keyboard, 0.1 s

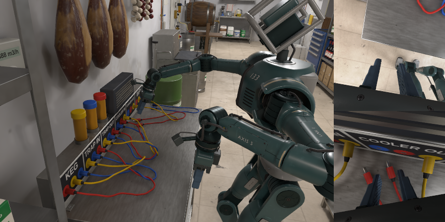R -132 578 1267, -37 92 -9, -22 1 98, 32. L 104 505 616, -14 99 3, 18 0 98, 32. Base. Camera 647, 1 42 91, 100 -3 0

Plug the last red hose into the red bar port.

-
